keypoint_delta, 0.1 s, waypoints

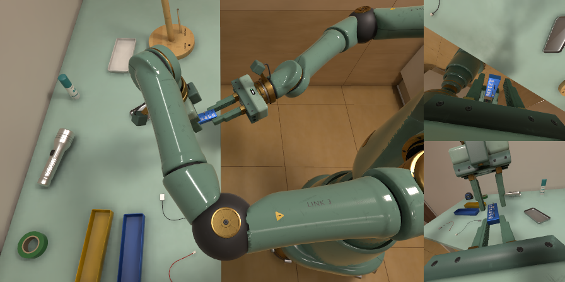R 2 611 388, -90 20 -38, -39 -1 92, 23. L -50 595 367, 26 96 11, -38 -1 93, 42. Camera 748, -1 89 46, 100 1 0

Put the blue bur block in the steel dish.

R500500500491500521509500479 L500502499516499464485499538
